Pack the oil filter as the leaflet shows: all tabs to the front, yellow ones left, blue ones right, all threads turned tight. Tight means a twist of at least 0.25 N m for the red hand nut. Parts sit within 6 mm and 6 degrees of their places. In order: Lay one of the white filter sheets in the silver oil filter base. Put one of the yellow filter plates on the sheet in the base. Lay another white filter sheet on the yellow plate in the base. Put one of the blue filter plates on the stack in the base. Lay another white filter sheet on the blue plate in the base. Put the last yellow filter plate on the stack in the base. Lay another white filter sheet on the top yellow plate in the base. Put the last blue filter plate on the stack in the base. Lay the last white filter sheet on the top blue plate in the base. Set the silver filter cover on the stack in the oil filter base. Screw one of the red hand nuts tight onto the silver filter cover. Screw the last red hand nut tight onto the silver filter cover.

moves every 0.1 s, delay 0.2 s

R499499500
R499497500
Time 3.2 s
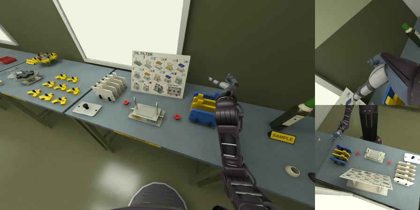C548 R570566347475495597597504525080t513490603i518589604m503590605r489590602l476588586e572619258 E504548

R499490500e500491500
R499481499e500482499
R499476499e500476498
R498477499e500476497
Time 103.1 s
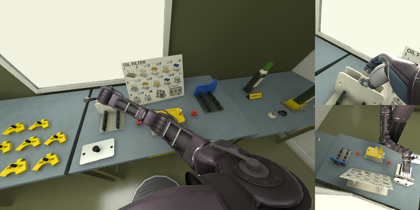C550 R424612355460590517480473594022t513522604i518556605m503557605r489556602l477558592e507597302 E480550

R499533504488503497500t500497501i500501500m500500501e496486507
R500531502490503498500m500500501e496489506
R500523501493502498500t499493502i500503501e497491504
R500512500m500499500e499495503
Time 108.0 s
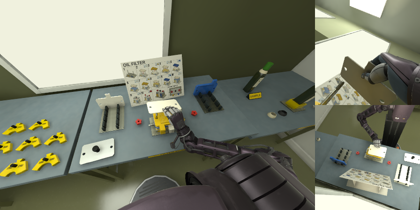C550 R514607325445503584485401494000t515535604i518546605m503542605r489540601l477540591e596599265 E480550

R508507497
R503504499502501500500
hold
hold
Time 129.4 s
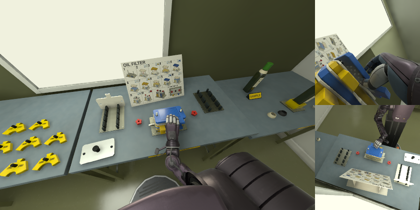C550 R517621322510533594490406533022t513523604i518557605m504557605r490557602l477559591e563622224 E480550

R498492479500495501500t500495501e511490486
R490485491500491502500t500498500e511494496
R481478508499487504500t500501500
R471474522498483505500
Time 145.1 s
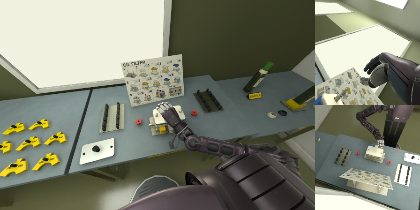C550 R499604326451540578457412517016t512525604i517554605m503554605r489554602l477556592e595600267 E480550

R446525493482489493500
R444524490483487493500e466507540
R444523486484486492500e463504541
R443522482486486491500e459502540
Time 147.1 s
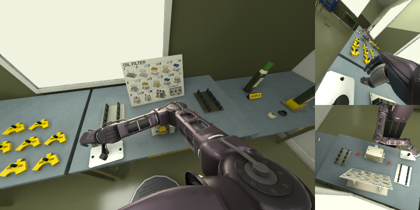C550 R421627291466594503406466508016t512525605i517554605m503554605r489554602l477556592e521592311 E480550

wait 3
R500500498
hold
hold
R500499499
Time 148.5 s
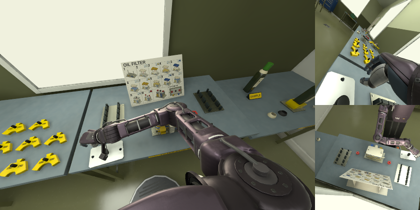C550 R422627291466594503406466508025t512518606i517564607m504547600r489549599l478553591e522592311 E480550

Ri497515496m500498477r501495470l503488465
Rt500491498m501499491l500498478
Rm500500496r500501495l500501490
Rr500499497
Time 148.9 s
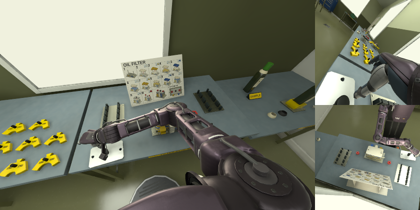C550 R422627291466594503406466508059t512491603i513589604m505537565r491534560l482533554e522592311 E480550

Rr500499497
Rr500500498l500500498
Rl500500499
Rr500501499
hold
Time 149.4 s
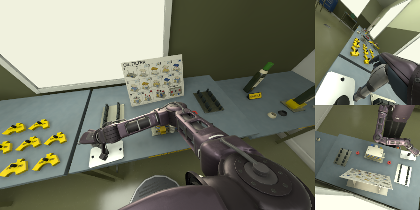C550 R422627291466594503406466508061t512489603i513589604m505536562r492534556l482533550e522592311 E480550

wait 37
R506500497
R513501496501500500500
R522501494
R527501493
R525501492500499500500
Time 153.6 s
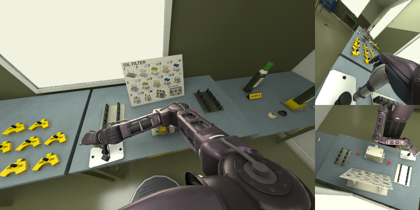C550 R426627290466594503406466508061t512489603i513589604m505536562r492534556l482533550e526593311 E480550

R519501494
R510500496
hold
hold
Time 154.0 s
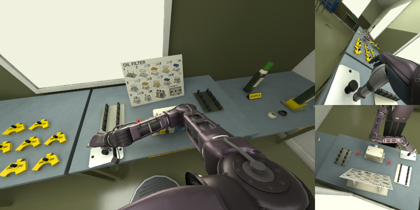C550 R434627288466594503406466507061t512489603i513589604m505536562r492534556l482533550e533595311 E480550

hold
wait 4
R500505499t500507501i499493501
R501510499t500516501i499483501
R502519499t500516501i500484501
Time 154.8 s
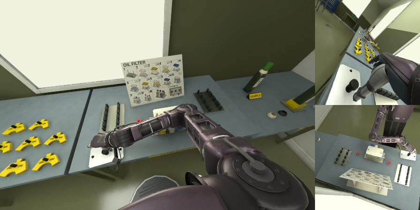C550 R434628288466594503406466507059t512491603i513588604m505536562r492534556l482533550e533595311 E480550

R502523500t500513500i500486500
R501524500500499500500t500505500i500494500
R500522500t500503500i500498500
R500516499t501513499i501489499m500500499r500500499l500500499
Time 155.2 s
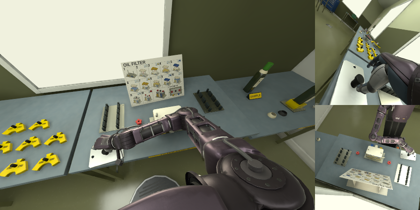C550 R435636288466594503406466507033t512507604i512569605m505536562r492534556l482533550e535599309 E480550

R499511498t500504500i500497500m500501500l501500500
Rt501514498i502485498m500500499l500500499
R499502499t500497501i500503501m500500501l500500501
hold
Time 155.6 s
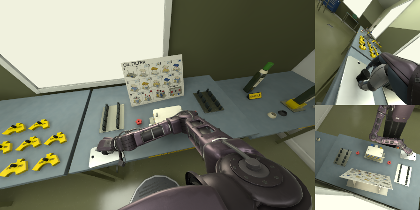C550 R435641288466594503406466506022t513515604i513563605m505537562r492534555l482533550e535601307 E480550

Ri499508501
Ri499503500
Rt500507500i500495500
Ri500495500
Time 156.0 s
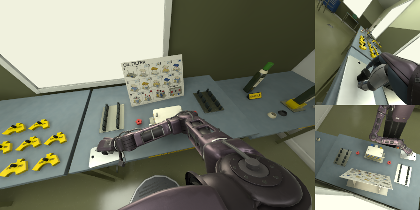C550 R435641288466594503406466506027t513512605i513567606m505536563r492534555l482533550e535601307 E480550

Rt500508499i500495500
Rt500507500i500494500
Rt500506500
Ri500494500
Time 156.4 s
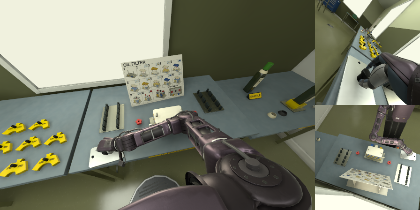C550 R435641288466594503406466506016t513520605i513561606m505536563r492534555l482533551e535601307 E480550

Rt500500499i500498499
Rt501516495i502482495m500500498r500500499l500500499
Rt503531486i505468486m500500497r500500497l501500498
Rt505540477i507460477
R500498499m500500497l501500498
R500495499t505539478i507461477m500500497r500500498l501500498
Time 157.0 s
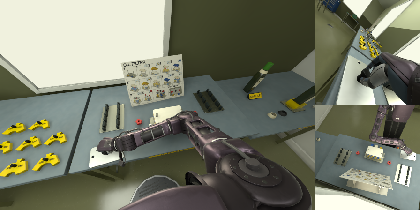C550 R435641288466594503406466506010t513524604i513557605m505536561r492534554l482533549e535601307 E480550

R500489500r500500498
R502483501500500499500m500500497r500500498l500500498e499487510
R507476505500500497500e502479515
R515470510500500495500m500500497r500500498l500500498e507471519
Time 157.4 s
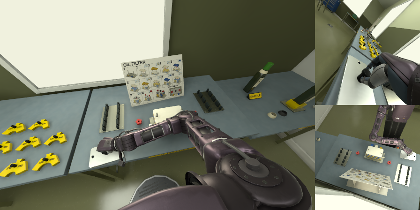C550 R435639288466594503406466507009t513526604i513558605m505537557r492534551l483533547e535599308 E480550

R524466517500500493500e515463522
R532465522500500491500e522455524
R538464526500499491500m500501498r500501498l500501498e529450521
R540464527500499493500e536451515
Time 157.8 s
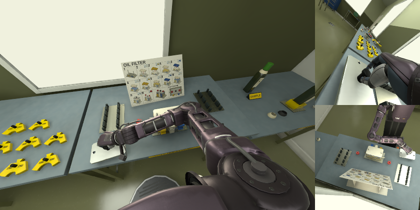C550 R442628293473596502404473507009t513526604i513558605m505537554r492533549l482533545e541586316 E480550

R543465528500499495500e543450509
R544467527499499496500
R545469527499499498500
R546471527499499500500r500501499l500501499
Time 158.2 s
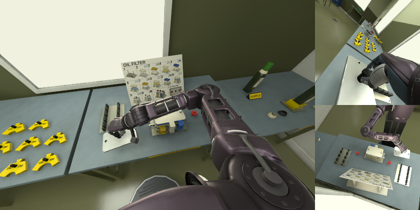C550 R458616304481598502402481506009t513526604i513558605m505538553r492534548l482534543e556568320 E480550

R547473527499499501500
R549475527499500502500
R550478527500501504500
R553482526500502505500
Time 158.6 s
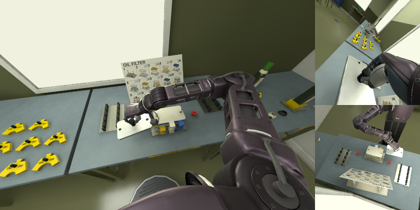C550 R476605314482598500402482504009t513526604i513558605m505538553r492535547l482535543e575556313 E480550

R554486525500502506500
R555491524501503506500
R553497522501505507500
R550502518502506507500
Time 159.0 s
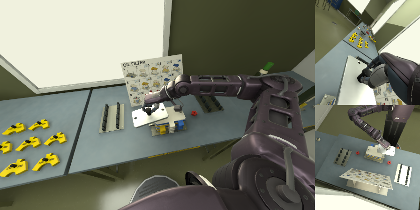C550 R496599324474597501404474507009t513526604i513558605m505538553r492535547l482535542e593555299 E480550

R542505514502506506500
R531505509501504504500
R517503505501503502500t507537479r499501500
R506500502500501501500
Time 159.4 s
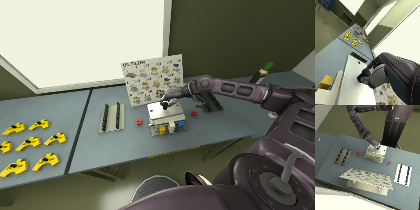C550 R514601332466594505407466514009t513526604i513558605m505538553r492535547l482535542e602556287 E480550

hold
R499498499500500500500
hold
hold
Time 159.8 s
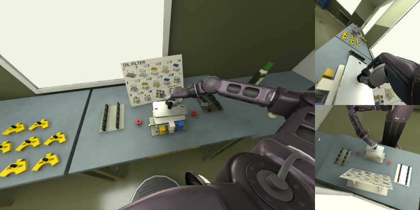C550 R518601333465593505408464515009t515525604i513558605m505538553r491536547l482535542e603556286 E480550

hold
hold
R498497498t503537479
hold
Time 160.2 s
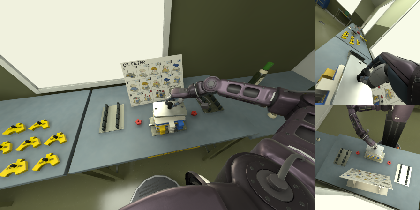C550 R518602333465593506408464515009t516525604i513558605m505538553r491536547l482535542e603556286 E480550

hold
hold
Rt502537479l502497503
hold
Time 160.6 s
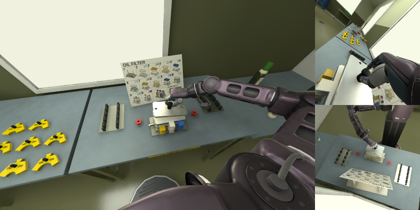C550 R517601333465593506408464515009t515525604i513558605m505538553r491536547l482535542e603556286 E480550

hold
Rt504537479
hold
hold
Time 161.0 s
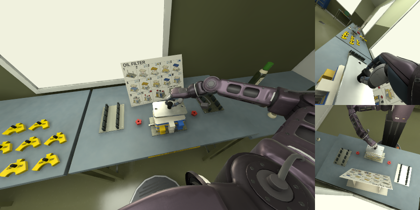C550 R517601333465593506408464515009t514526604i513558605m505538553r491536547l483532545e603556286 E480550

hold
hold
hold
R499501498501498500500
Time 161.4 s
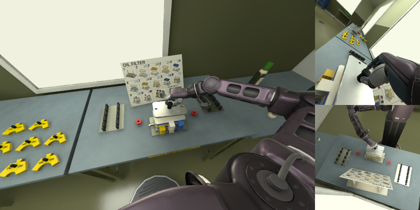C550 R517601333465593506408464515009t514526604i513558605m505538553r491536547l483532545e603556286 E480550

R500504498501497499500
R500507498501496499500
R500509498501497499500
R499509498
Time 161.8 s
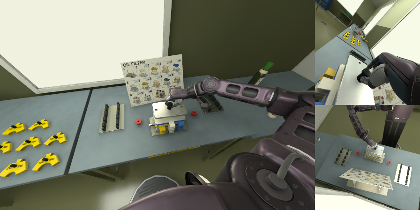C550 R517603332465594505407465512009t514526604i513558605m505538553r491536547l483532545e603556287 E480550

R499508499500499499500
R499506499
R499505500
R499503499
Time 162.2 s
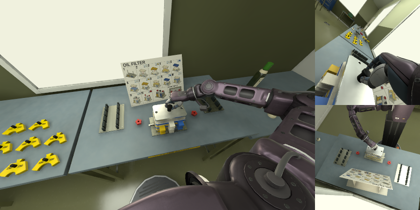C550 R517607332466594505407466510009t514526604i513558605m505538553r491536547l483532545e602558288 E480550

hold
R500499499
R500498499
hold
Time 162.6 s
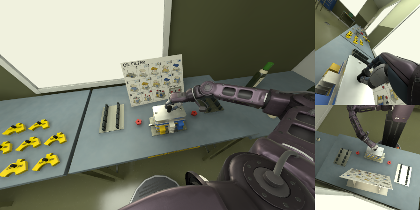C550 R517609332466594505407466510009t514526604i513558605m505538553r491536547l483532545e602558288 E480550

hold
R499500499
R499504499
R499508498
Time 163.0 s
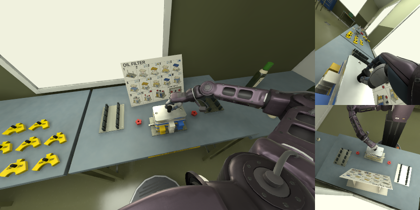C550 R517609333466594505407466510009t514526604i513558605m505538553r491536547l483532545e602558288 E480550

R499510498501500500500
R499508498
R499505498
hold
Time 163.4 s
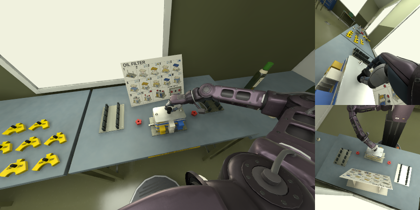C550 R517613332466594506407465510009t514526604i513558605m505538553r491536547l483532545e601559289 E480550

hold
R499501499t503529486i505468485l500500501
Rt501511497i502488497l500500501
R499500499t500499500i500501500l501500500
Rt500497500i500503500l501500500
Rt500495500i500504500
Rt500480500i500516500m500499504r500498502l500500502
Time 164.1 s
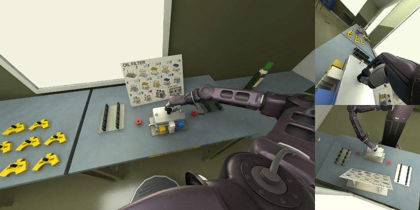C550 R518613333466594506407465510012t514524604i513560605m505538553r491536547l483532545e601559289 E480550

Rt499479500i500517500m500498506r500499503
Rt499486500i500509500m500499507r500498506l500500502
Rm500500505l500501503
Ri500497500m500501504r500500502
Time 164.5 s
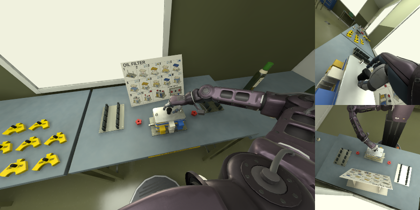C550 R517613332466594506407465509036t513507604i513575606m505536557r491535549l482532547e601559289 E480550

Rt500501500r500500502
hold
R499499499l500500501
Rr500500502
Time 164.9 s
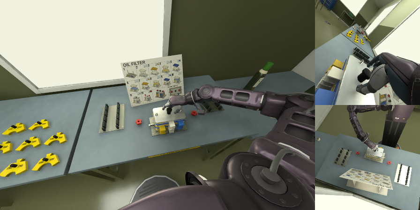C550 R517613332466594506407465509037t513506604i513573606m505537562r491534554l482532550e601559289 E480550

R499498499
R499497500
R499494500
R499489504499501499500
R499485509498503498500
R501484521497507496500e495493509
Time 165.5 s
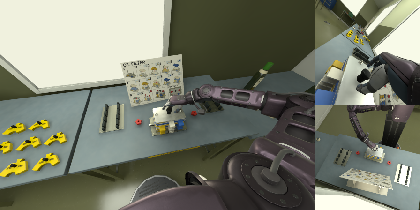C550 R518612333466594506407465510037t513506604i513573606m505537562r491534556l482532550e601559289 E480550

R504486532496511494500
R509492543495514492500
R515500547495516491500
R523507545495517490500
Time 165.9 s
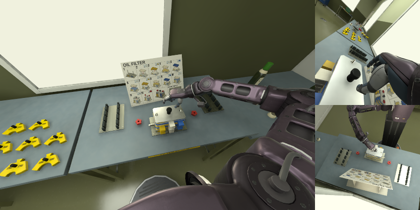C550 R519607342472596505406472521037t513506604i513573606m505537562r491534556l482532550e598556293 E480550

R529513540496518490500
R535519531496519490500
R539523523497519491500
R543527512497520492500
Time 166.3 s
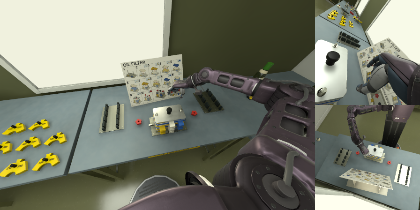C550 R529610359485599503411485543037t513506604i513573606m505537562r491534556l482532550e595556297 E480550

R544528502498520493500
R543528490499520494500
R541528481499520496500
R537526473499519497500
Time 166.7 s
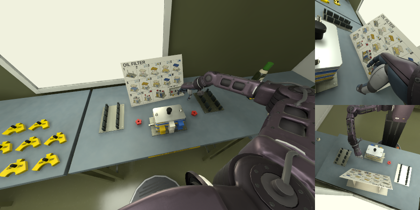C550 R546620363495600501425496566037t513506604i513573606m505537562r491534556l482532550e598557292 E480550

R533523471499518498500
R523517475499513498500
R514511482500509499500
R506505491
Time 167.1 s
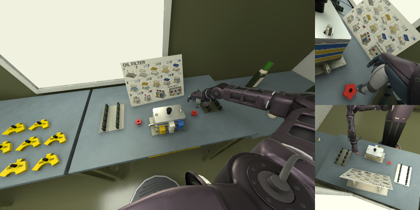C550 R560630353499600500443499582037t513506604i513573606m505537562r491534556l482532550e605557283 E480550

R502502496500502500500
hold
R499500499
hold
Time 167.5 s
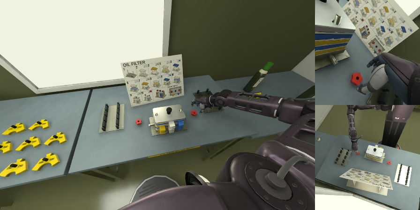C550 R563632350500600500448500585037t513506604i513573606m505537562r491534556l482532550e606557280 E480550

hold
Rt500499500i500501500m500500501
Rt500496501i501505500m500500510
Rt500490501i504510500m499511529
Rt500487499i505511499m499537540
Rt500488498i506511499m500549533
Rm501538517
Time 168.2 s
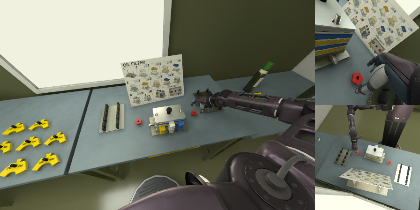C550 R563632350500600500448500585054t513497605i516582606m504545590r491534556l482532550e606557280 E480550

Rm501523502
Rm501510499
hold
R499500499500501500500t500515501i500486501m500489499
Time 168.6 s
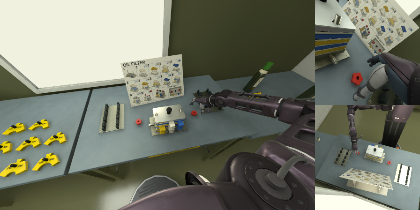C550 R563632350500600500448500585080t513490603i520589604m505587606r491534556l482532550e606557280 E480550

R499502499500504500500t500516501i500485501m500488500
R499504499500509500500t500515501i500487501m500488500
R498507500500513499500t500502500i499500500m500498500
R499509500500517499500t500517499i499492500m500489499r500500498l501501499
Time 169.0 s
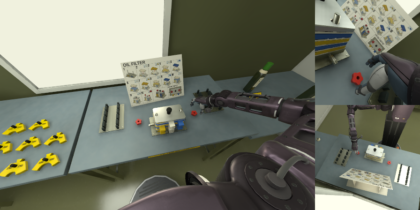C550 R563633350500600500452500588059t513504605i520575605m505577605r491534556l482532550e606557281 E480550

R499510500500519500500t500503500i500497500m500495500r501500500l501500500
R499510499500520500500
R499510499500520500500i501500500r500500501
R499510500500519500500
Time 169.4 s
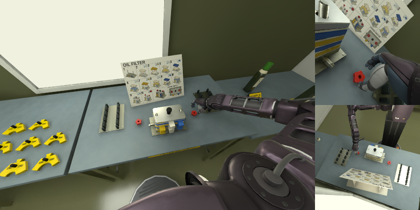C550 R563637350500600500474500597047t513511605i520571606m505570605r492534555l482533550e605558282 E480550

R499510501500518500500
R499512500500514500500e494502511
R499513499500508500500
R499513500500504500500
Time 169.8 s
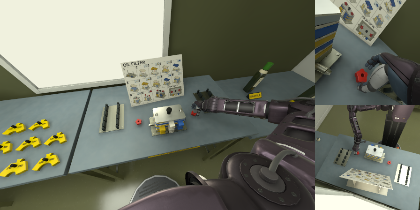C550 R563641350500600500497500600050t513508605i520571606m505571605r492534556l483532550e603560286 E480550

R499511499
R499507499
hold
hold
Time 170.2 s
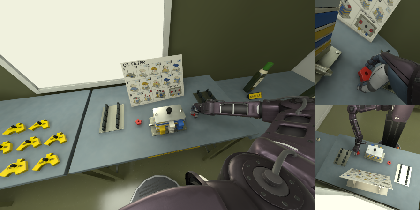C550 R563646350500600499501501600050t513508605i520571606m505571605r492534556l483532550e601561288 E480550

hold
hold
R500500500
hold
R500500501
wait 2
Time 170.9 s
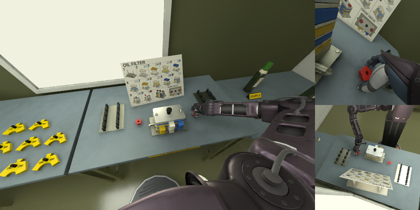C550 R563646350500600500501500600050t513508605i520571606m505571605r492534556l483532550e601561288 E480550

R499499499
hold
Rt500505500i500496500m500495500
hold
Ri500496500m500495500
Rt500504500i500495500m500495500
